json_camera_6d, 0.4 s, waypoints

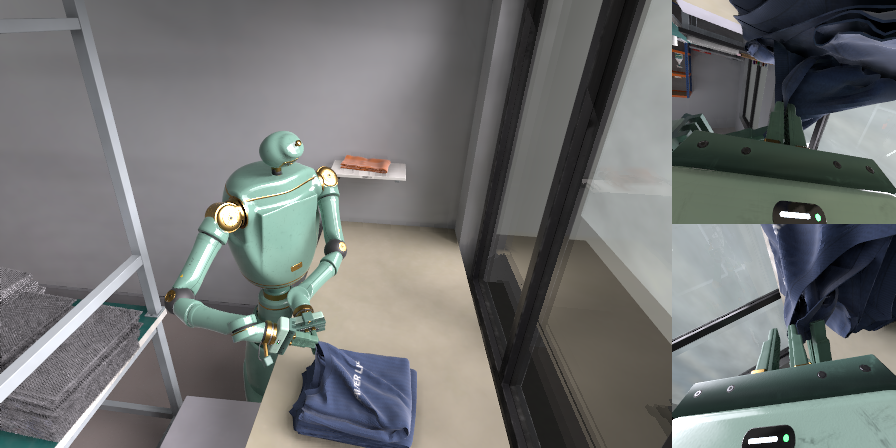R -70 352 1192, 91 27 31, -40 77 50, 13. L -61 388 1236, 33 62 -71, 94 -16 30, 3. Base. Camera 1877, 1 -88 -47
{"right": {"position": [-0.070, 0.352, 1.192], "rotation": [0.102, 0.577, -0.810, -0.401, 0.769, 0.497], "gripper": 0.013}, "left": {"position": [-0.061, 0.388, 1.236], "rotation": [-0.075, 0.767, 0.637, 0.940, -0.160, 0.303], "gripper": 0.003}, "base": [0.000, 0.000, 0.000]}

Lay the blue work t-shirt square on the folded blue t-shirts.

{"right": {"position": [-0.111, 0.364, 1.180], "rotation": [0.104, 0.577, -0.810, -0.400, 0.770, 0.497], "gripper": 0.016}, "left": {"position": [-0.061, 0.385, 1.239], "rotation": [-0.071, 0.769, 0.635, 0.940, -0.162, 0.301], "gripper": 0.005}, "base": [0.000, 0.000, 0.000]}
